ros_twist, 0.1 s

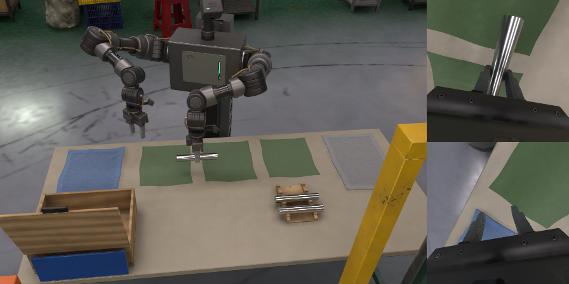R 485 -226 112, 0 0 -100, 41 91 0, 53. L 545 68 78, 0 0 -100, 95 32 0, 29. Base. Camera 1856 409 1259, -76 -16 -63, -21 98 1

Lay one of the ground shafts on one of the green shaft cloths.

right_twist: {linear: {x: 0.000, y: -0.019, z: -0.026}, angular: {x: -0.02, y: -0.04, z: -0.67}}
right_gripper: {position: 0.050}
left_twist: {linear: {x: -0.016, y: -0.147, z: -0.003}, angular: {x: 0.00, y: 0.00, z: 0.00}}
left_gripper: {position: 0.000}
cmd_vel: {linear: {x: 0.000, y: 0.000}, angular: {z: 0.00}}
